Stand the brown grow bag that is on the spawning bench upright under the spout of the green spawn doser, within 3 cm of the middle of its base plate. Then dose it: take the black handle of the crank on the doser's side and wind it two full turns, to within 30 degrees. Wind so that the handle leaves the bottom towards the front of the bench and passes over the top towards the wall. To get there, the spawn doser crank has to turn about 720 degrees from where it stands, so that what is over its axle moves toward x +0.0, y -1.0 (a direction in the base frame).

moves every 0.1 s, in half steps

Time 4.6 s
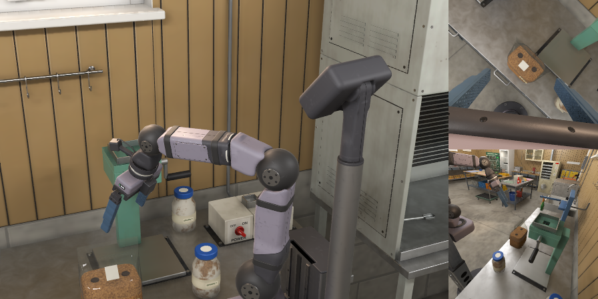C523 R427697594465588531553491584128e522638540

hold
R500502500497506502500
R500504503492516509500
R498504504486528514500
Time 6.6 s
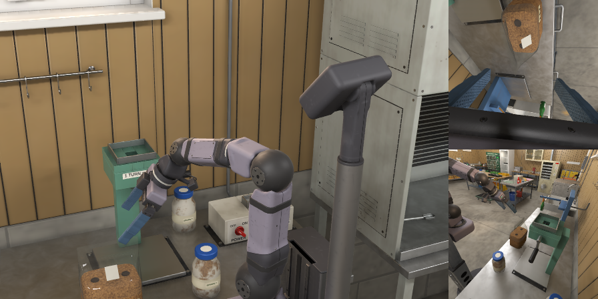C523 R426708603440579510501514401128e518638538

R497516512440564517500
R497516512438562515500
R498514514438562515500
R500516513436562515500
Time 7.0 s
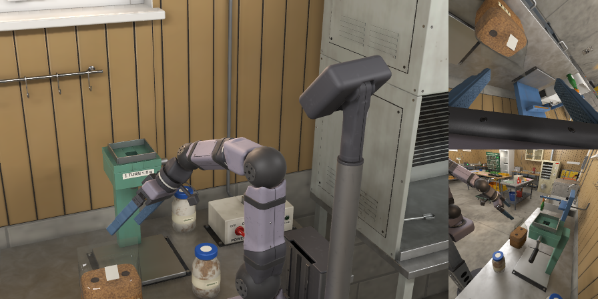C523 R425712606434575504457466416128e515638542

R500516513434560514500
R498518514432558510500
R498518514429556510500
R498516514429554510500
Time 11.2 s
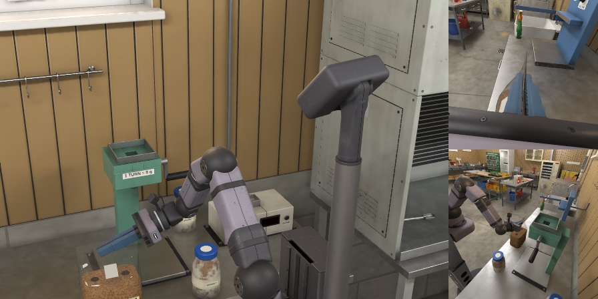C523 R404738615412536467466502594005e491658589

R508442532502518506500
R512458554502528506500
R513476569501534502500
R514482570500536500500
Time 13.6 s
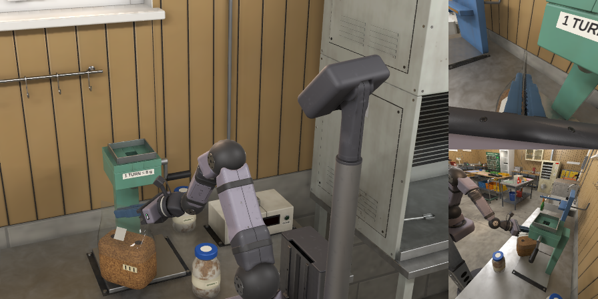C523 R412731657416535540543500590005e496650581

hold
hold
hold
R506484513502504503500
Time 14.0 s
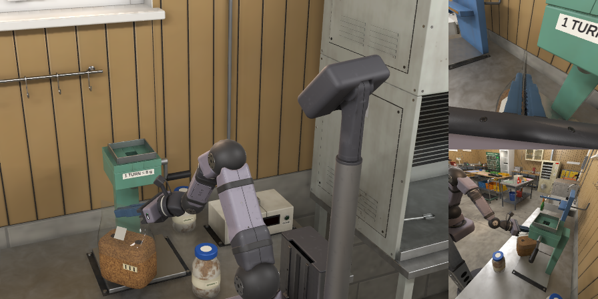C523 R412730658415535540543500590005e496650581

R510486533502510503500
R516488556502516503500
R518490568502518503500
R519488569502516503500
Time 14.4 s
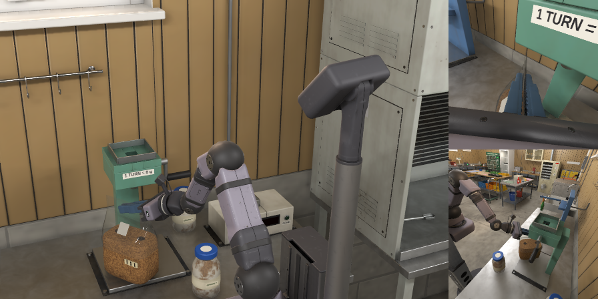C523 R414732668420534549552500585005e494653584

R518484565502514503500
R517482558501510504500
R514482550501508504500
R510488533
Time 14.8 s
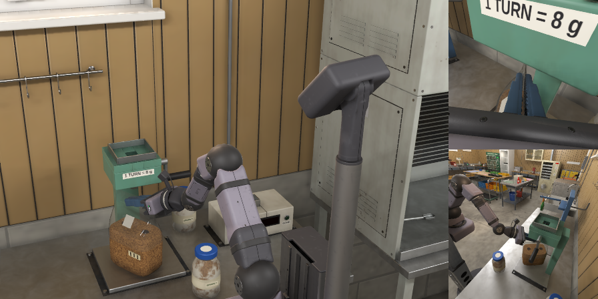C523 R417733682424533556559500581005e494657590

R507494515502502503500
R503492500
R502488496
hold
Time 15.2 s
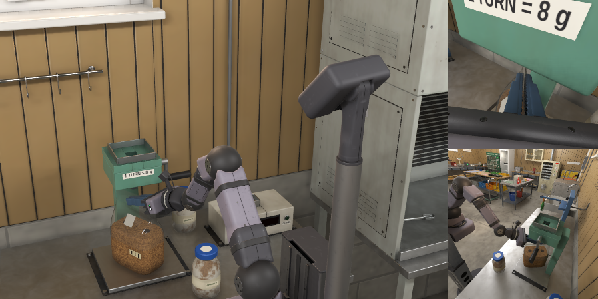C523 R417734684425532557560500580005e493658591

hold
R503496498502500503540
R505494496502500503540
R506496495501500502540
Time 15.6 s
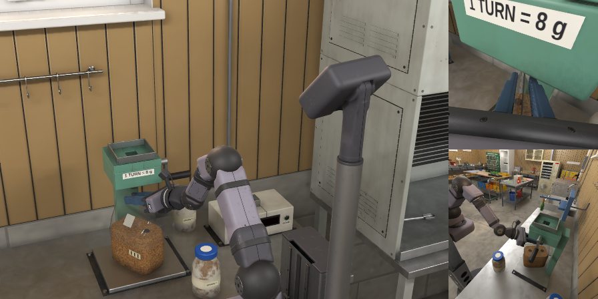C523 R418731684424531558560499580038e494658591

R510512490497500500527
R521502481
R539488469
R559478456
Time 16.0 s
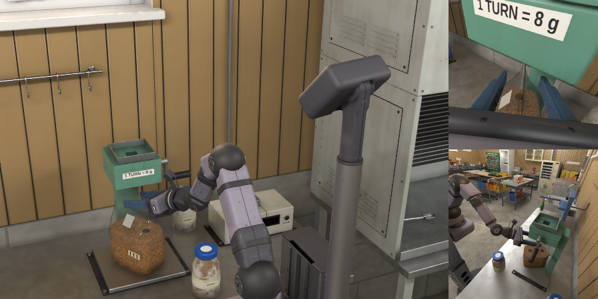C523 R422731680424531557560500580065e496655588

R570472447
R576470448502496493500
R576468458504492486500
R560472483508488478500
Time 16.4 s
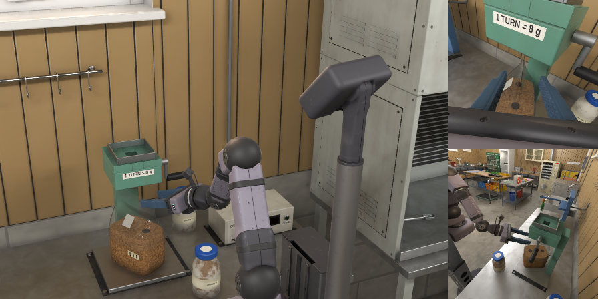C523 R438724670424533556558496581065e505646578

R543480507511486471500
R533484520511484469500
R530484522512484467500
R530482522514484469500
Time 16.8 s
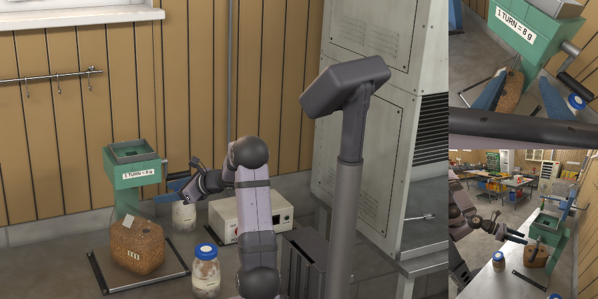C523 R446721672426544552548479585065e509644574

R529484523514484469500
R527486525512484467500
R525486526512484467500
R524486527514484469500
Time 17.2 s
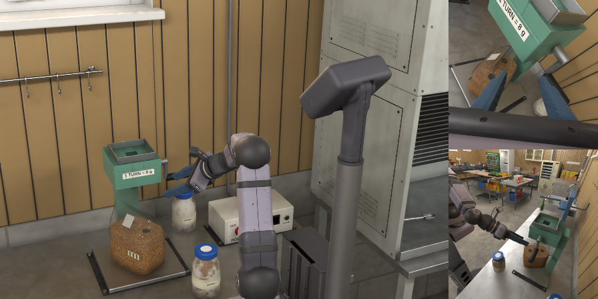C523 R452717678433557548528459587065e509645575

R521488527514484469500
R519488528514484469500
R518490529514484469500
R516490530514484469500
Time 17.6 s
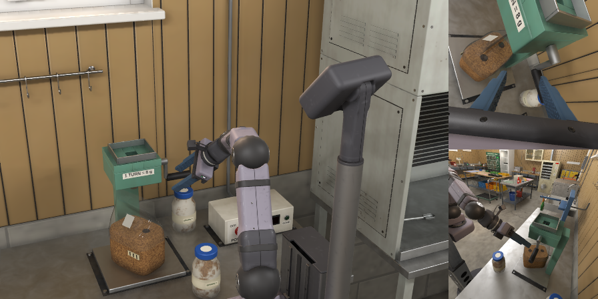C523 R457714684442566547506446584065e509646578

R513490530512484467500
R513490530512484467500
R513492530514484469500
R512492529512486473500
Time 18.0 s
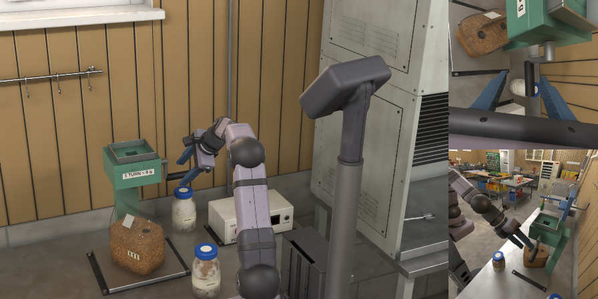C523 R460712691453574547483440578065e507649582

R511492524510488477500
R506494518508492484500
R504496512505496491500
R502498506503498495500
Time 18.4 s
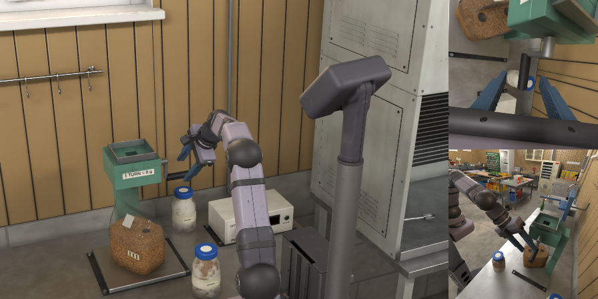C523 R462711695460577549470438573065e505651585

hold
hold
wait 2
R500502500
R500504500
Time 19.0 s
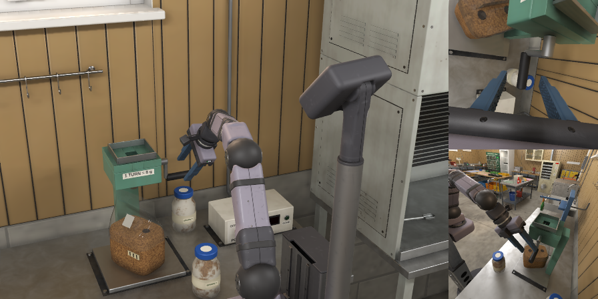C523 R462711695460577549469438572065e505651585

R498508501
hold
hold
hold
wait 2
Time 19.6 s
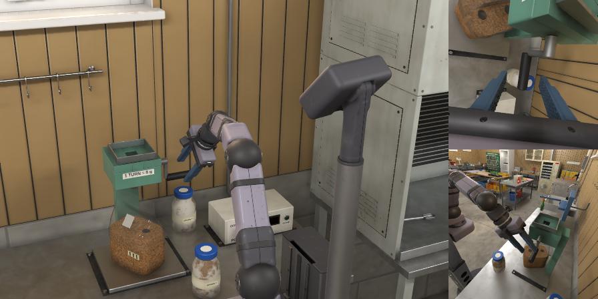C523 R462712695460577549469438572065e505651585

R500502500e501492502
Re500484503
Re500478503
Re500474503
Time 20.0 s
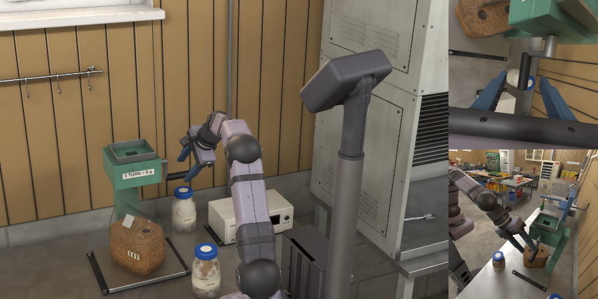C523 R462712695460578549469438572065e505648586

Re499470506
Re499468506
Re499466506
Re499464508
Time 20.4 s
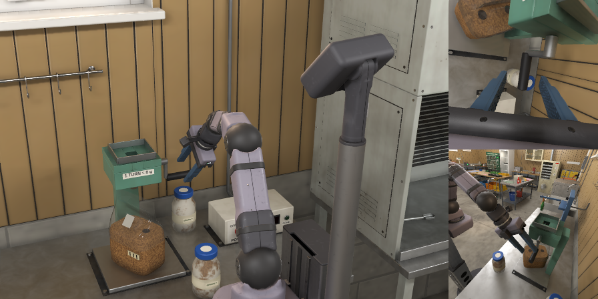C523 R461712695460577549469438572065e505641587

Re499464508
Re499466508
Re497468510
Re497466510
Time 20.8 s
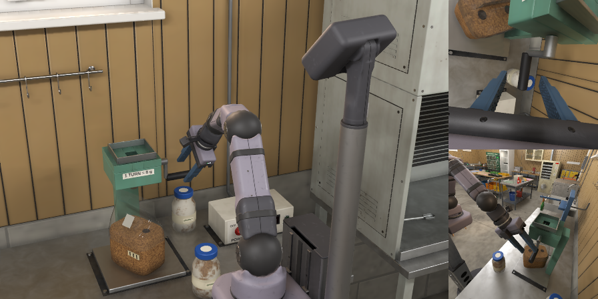C523 R461712695460577549469438572065e504634589

R502500499e499468511
Re497472510
Re499478508
R500498500e498482507
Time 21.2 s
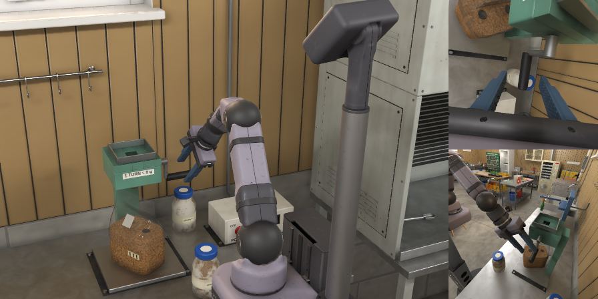C523 R462712695460577549469438572065e504628591

Re499486506
R500498500
hold
hold
hold
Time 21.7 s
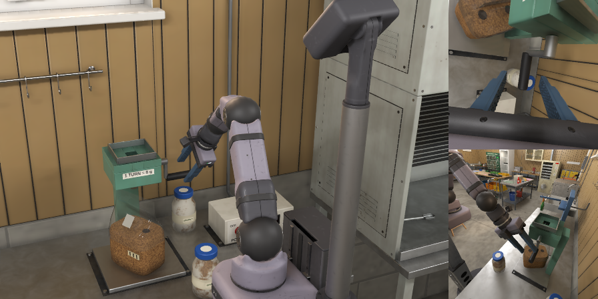C523 R462712695460578549469438572065e504626591

hold
hold
R491518512500500500497
R483536526500500500493
R475554540
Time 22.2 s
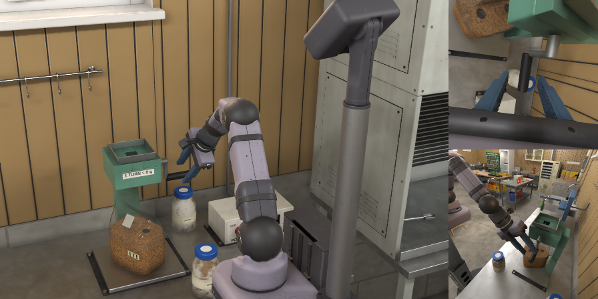C523 R460715698460578549469438572058e503629595

R473560544
R477556539
R482540529
R489524519
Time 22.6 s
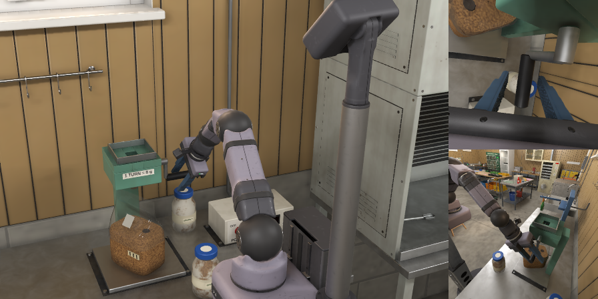C523 R455727706460578549469439573058e499640603

R495512509500500500497
hold
R498500501
hold
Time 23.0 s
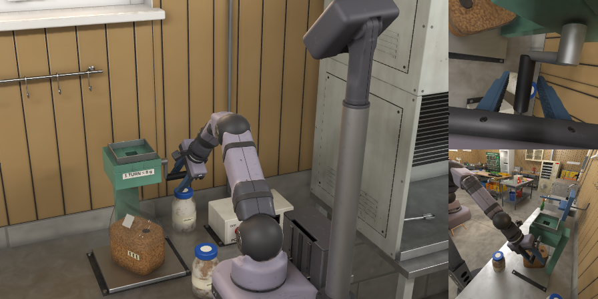C523 R454729707460578549469439573055e499642605

R500500500500500500460
R500500500500500500460
R500498500500500500475
R500498500
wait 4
R500496500
hold
hold
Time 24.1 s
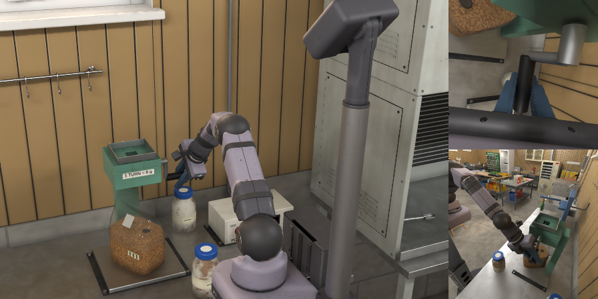C523 R454729707460578549469439573023e499642605

R506494488
R512490473
R520478454
R527466441
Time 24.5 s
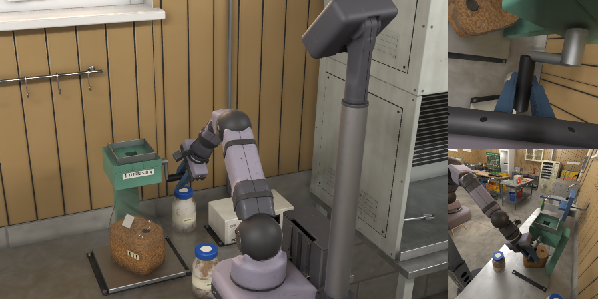C523 R456728703461579548468440573023e500637601

R527446438
R527428441504502502500
R521416456
R513412472
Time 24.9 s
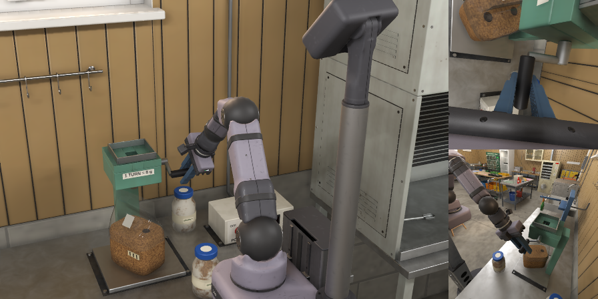C523 R461715692461578549469439573024e503625590

R506414488
R498414504
R492424522
R485426540
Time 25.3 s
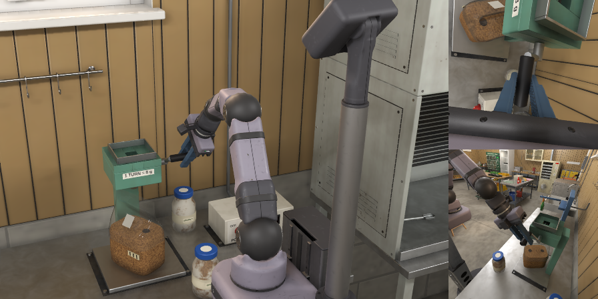C523 R460700693461579548468440573023e504623587

R480454552
R471464573
R468498579
R464520590
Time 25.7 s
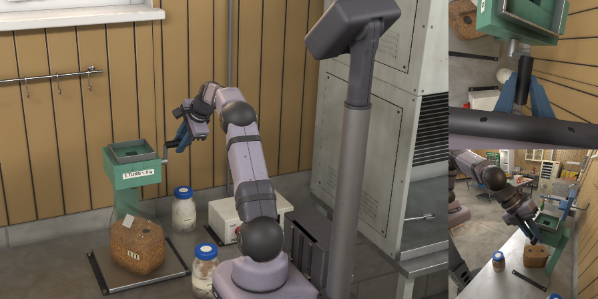C523 R456693704461579547468440574024e501632597

R464546584
R468564576
R474578561
R481586548
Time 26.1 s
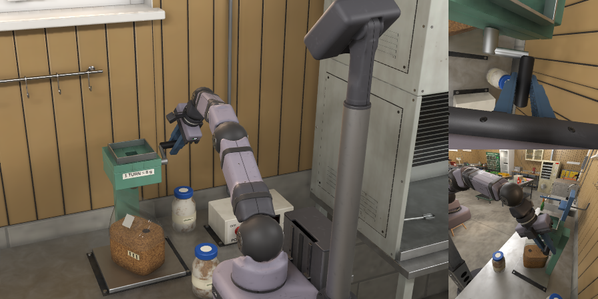C523 R450704717461579548468440573023e497651609

R488592530
R494590515
R502588496
R510586480
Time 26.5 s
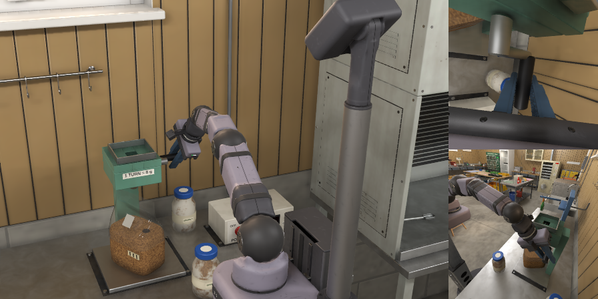C523 R449717718460577550469438572024e496654611

R518578458
R524554443
R532534424
R534500417
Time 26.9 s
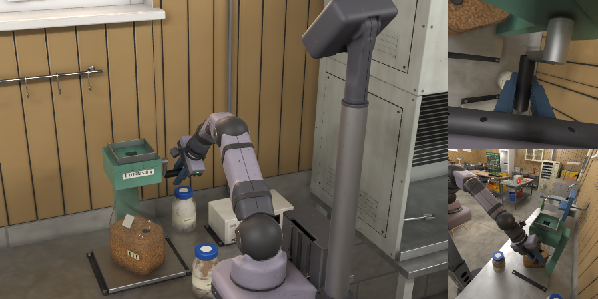C523 R453728709461578549468439573024e499643605

R535472419
R533454423
R527434438
R522420450
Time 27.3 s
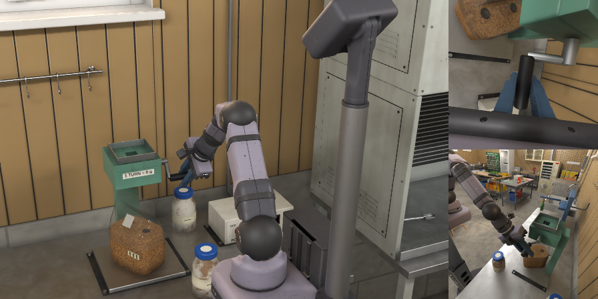C523 R460721695460578548468439573024e503628594

R514412469
R506414485
R500418503
R494426518
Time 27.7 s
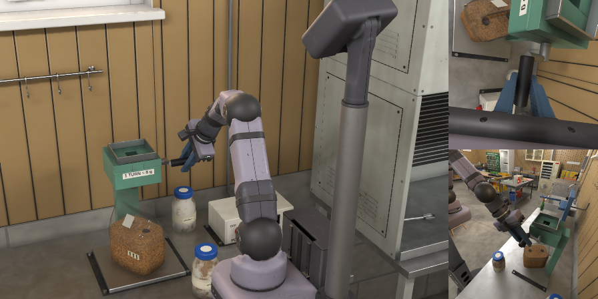C523 R461705691461579547468440574024e504622586

R486430537
R481446548
R472458568
R469488578
